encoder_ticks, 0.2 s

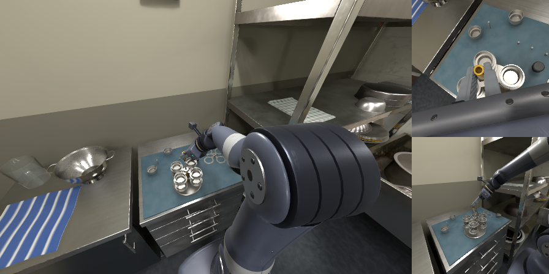R joints 13 7 107 50 51 94, 470 43 226, 49 50 -71, 71 -71 -1, 14. Torso joints 502. Base. Camera 20 121 671, 73 -30 -61, -38 -93 0
2196,2128,3270,2621,2629,3120,14,502,0,0,2048

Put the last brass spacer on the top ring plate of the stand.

2182,2135,3263,2582,2621,3154,8,502,0,0,2048
